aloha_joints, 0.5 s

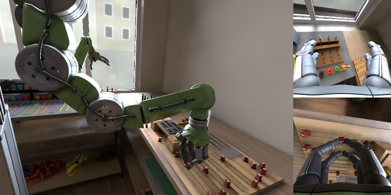R joints 29 -10 44 70 133 130 26, 435 -391 60, 1 0 -100, 20 98 0, 8, tips 18 -13 147, 18 11 147, -18 6 146, -18 -6 146. L joints 42 -4 50 93 147 106 -105, 499 571 352, 59 52 -62, 78 -57 26, 126, tips 18 74 147, 18 -74 147, -18 -74 147, -18 74 147. Torso joints 752. Base. Camera 3 -591 425, 65 71 -27, 75 -66 5
[0.735, -0.068, 0.878, 1.619, 2.566, 1.843, -1.826, 1.00, 0.018, 0.074, 0.147, 0.018, -0.074, 0.147, -0.018, -0.074, 0.147, -0.018, 0.074, 0.147, 0.503, -0.179, 0.775, 1.217, 2.328, 2.261, 0.458, 0.06, 0.018, -0.013, 0.147, 0.018, 0.011, 0.147, -0.018, 0.006, 0.146, -0.018, -0.006, 0.146, 0.752, 0.000, 0.000, 0.000]

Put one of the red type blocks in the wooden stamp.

[0.733, -0.066, 0.877, 1.617, 2.566, 1.842, -1.825, 1.00, 0.018, 0.074, 0.147, 0.018, -0.074, 0.147, -0.018, -0.074, 0.147, -0.018, 0.074, 0.147, 0.317, -0.153, 1.034, 1.065, 2.143, 2.518, 0.010, 0.00, 0.018, -0.007, 0.145, 0.018, 0.001, 0.144, -0.018, 0.001, 0.143, -0.018, -0.001, 0.143, 0.752, 0.000, 0.000, 0.000]
